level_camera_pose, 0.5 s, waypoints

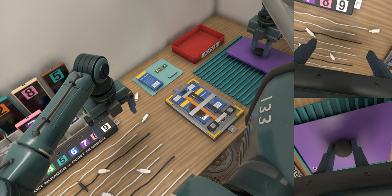R 330 606 687, -1 100 0, 64 0 -77, 36. L -175 527 369, 0 100 0, 77 0 64, 110. Base. Camera 655, -12 76 64, 99 16 0
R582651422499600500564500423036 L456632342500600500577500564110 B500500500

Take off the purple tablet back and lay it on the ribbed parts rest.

R586655425500600500564500423001
